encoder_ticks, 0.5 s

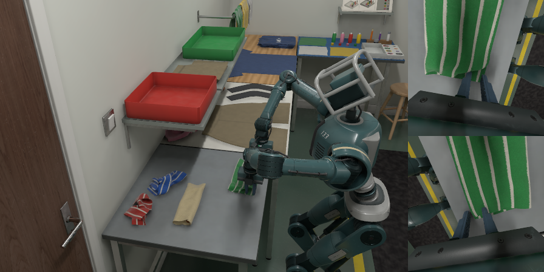R joints 111 37 -125 118 -82 59 -12, 387 -132 17, 0 9 -100, 100 -9 -1, 27. L joints 110 30 -123 112 -80 58 -21, 404 98 14, 0 -9 -100, -100 8 -1, 22. Torso joints 298. Base. Camera 267 1436 1095, 22 -83 -51, -97 -24 -3
3311,2473,631,3386,1109,2719,1911,27,3296,2388,645,3317,1141,2708,1809,22,298,0,0,2048

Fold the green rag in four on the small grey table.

3311,2473,632,3385,1111,2720,1910,27,3289,2386,645,3305,1142,2708,1801,12,298,0,0,2048
